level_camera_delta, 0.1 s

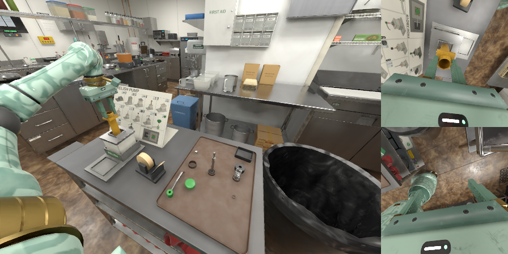R 522 199 -91, 0 100 0, 85 0 -52, 110. L -350 255 487, 1 100 1, -41 1 -91, 31. Base. Head 31 34. Camera 497, 0 56 83, 100 0 0

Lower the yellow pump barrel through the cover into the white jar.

R500500500 L499530500500500500494 B500500500 E499500
